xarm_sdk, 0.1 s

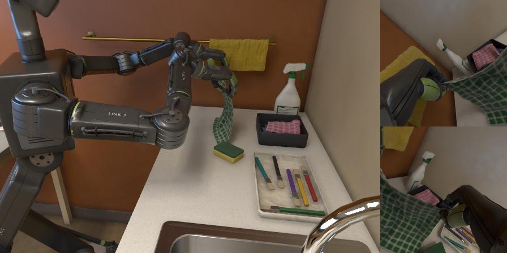R 628 -33 1121, 42 2 -91, 90 -16 41, 0, tips 15 46 121, 20 57 125, 4 55 124, -12 52 122, -27 54 109. L 701 173 1123, 43 -7 -90, -84 33 -42, 0, tips 15 -44 123, 21 -56 125, 5 -46 123, -13 -48 121, -27 -49 109. Base. Camera 205 -915 1483, 27 85 -46, 95 -30 0
right.set_servo_cartesian([628.2, -33.5, 1120.9, 155.6, -4.8, 82.2])
right.set_gripper_position(0)
right.move_thumb(14.6, 46.4, 121.0)
right.move_index(20.5, 56.8, 125.2)
right.move_middle(3.6, 55.3, 123.6)
right.move_ring(-12.5, 52.0, 121.6)
right.move_little(-27.2, 54.3, 109.3)
left.set_servo_cartesian([700.9, 173.4, 1123.4, -154.8, 4.9, -109.3])
left.set_gripper_position(0)
left.move_thumb(15.1, -44.3, 122.6)
left.move_index(20.6, -55.8, 125.2)
left.move_middle(4.8, -46.2, 123.5)
left.move_ring(-12.5, -47.6, 121.1)
left.move_little(-27.2, -49.2, 108.9)
base.move(0.0, 0.0, 0.0)

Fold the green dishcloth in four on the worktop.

right.set_servo_cartesian([639.0, -37.2, 1110.6, 156.3, -5.1, 82.1])
right.move_thumb(17.6, 59.5, 115.1)
right.move_index(20.5, 45.1, 120.8)
right.move_middle(3.9, 52.9, 122.5)
right.move_ring(-12.5, 51.9, 121.6)
right.move_little(-28.0, 54.5, 109.3)
left.set_servo_cartesian([712.2, 168.6, 1112.0, -154.7, 4.9, -109.3])
left.move_thumb(17.3, -61.8, 114.5)
left.move_index(19.9, -44.0, 120.4)
left.move_middle(5.0, -43.4, 121.9)
left.move_little(-27.3, -49.1, 108.9)
base.move(-0.1, -0.1, 0.0)
